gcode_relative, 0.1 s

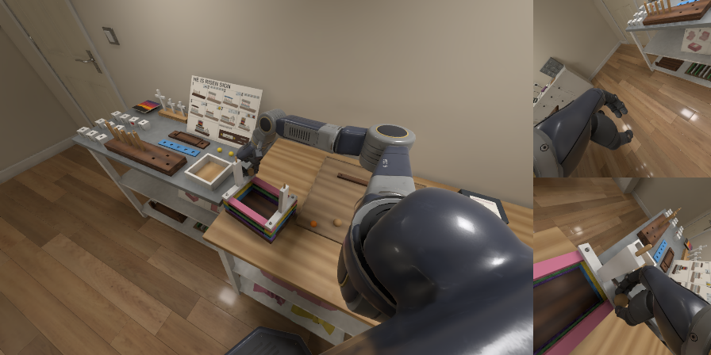R 579 -301 119, -7 -15 -99, 73 66 -16, 19, tips 10 30 124, 24 61 124, 7 67 125, -10 42 56, -22 42 51. L 386 410 251, 0 0 -100, -99 -17 0, 32, tips 15 -23 124, 23 -70 125, 7 -70 125, -10 -40 66, -22 -39 59. Base. Head -34 46. Camera 100 -45 651, 57 -39 -72, -56 -83 0

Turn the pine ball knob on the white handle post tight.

T1 G91 G1 X-0.1 Y0.4 Z-0.2 A-0.6 B-1.0 C-4.9 S0.0
T2 G91 G1 X0.0 Y0.0 Z0.0 A0.0 B0.0 C0.0 S32.2
